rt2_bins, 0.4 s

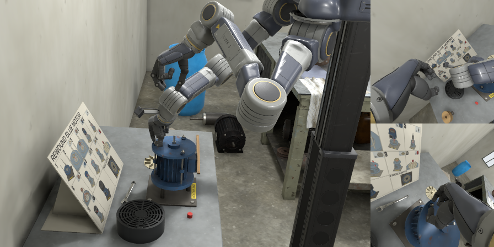R 490 -6 190, -1 0 -100, 38 -92 0, 8, tips 17 30 106, 18 64 108, 6 43 74, -10 40 66, -21 40 59. L 443 165 472, 2 1 -100, -98 17 -2, 26, tips 15 -27 124, 24 -67 125, 7 -67 125, -10 -40 66, -21 -39 59. Base. Camera 406 1308 898, -1 -90 -43, -100 -2 5

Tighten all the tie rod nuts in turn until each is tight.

0 129 128 128 129 128 239 233 128 128 128 128 128 128 128 128 128 128 128 128 128 128 128 128 128 128 128 128 128 185 128 128 128 128 128 128 128 128 128 128 128 128 128 128 128 128 128 128
